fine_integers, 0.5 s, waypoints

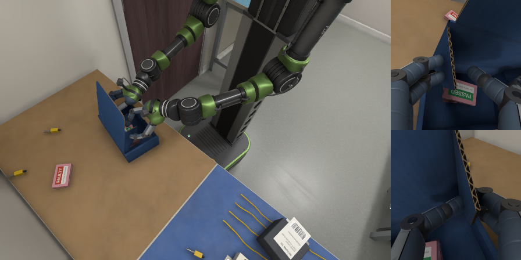R 605 -176 924, 88 -27 -40, -32 -94 -7, 0, tips 0 4 139, 12 16 145, -12 18 144. L 589 -6 964, 78 -24 -58, -9 -96 28, 29, tips 0 24 146, 12 -24 147, -12 -22 146. Base. Camera 706 397 1620, -39 -34 -85, -76 64 10
60496,-17603,92374,24876,-4777,16499,0,0,363,13877,1152,1601,14476,-1151,1850,14446,58923,-573,96415,25611,634,12458,2920,0,2371,14555,1151,-2360,14660,-1152,-2158,14614,0,0,0

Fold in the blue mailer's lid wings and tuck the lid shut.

59166,-17743,90705,23131,-3423,20211,0,0,1860,12844,1151,-574,13593,-1151,-38,13760,56785,-195,94356,23281,-454,12543,2765,0,2405,14568,1151,-2159,14661,-1152,-2254,14620,-18,4,2
